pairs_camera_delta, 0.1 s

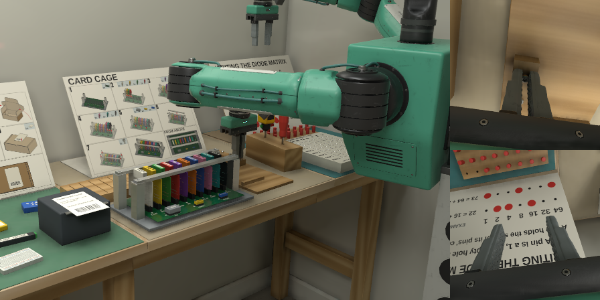R 123 -368 1919, -3 96 29, -74 18 -65, 50. L 39 13 1711, -3 96 29, -74 17 -65, 8. Base. Camera 549, 3 -96 -29

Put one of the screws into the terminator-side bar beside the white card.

R: position x=+0 y=+0 z=+0 rotation rx=+0.1 ry=+0.0 rz=+0.0 | L: position x=+0 y=-6 z=-1 rotation rx=+0.1 ry=+0.0 rz=+0.0 grip=-8 | base forward=+0 left=+0 turn_left=+0.0
